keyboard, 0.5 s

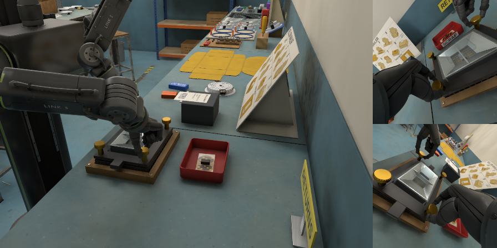R -107 399 607, 0 100 0, 34 0 94, 11, tips 12 22 104, 13 55 106, 5 37 60, -8 34 53, -17 33 48. L -178 399 804, 0 100 0, -100 0 8, 11, tips 13 -23 104, 13 -55 105, 6 -37 60, -8 -34 54, -18 -33 48. Base. Camera 473, 0 47 88, 100 1 0

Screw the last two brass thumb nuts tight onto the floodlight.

R> f1 w1 e49 j1 x11 index -1 -2 0 middle 0 0 -4 ring 0 0 -3 little 0 0 -2 L> k1 e49 x11 thumb 0 -1 -1 index 0 1 0 middle 0 0 -3 ring 0 0 -1 little 0 0 -3
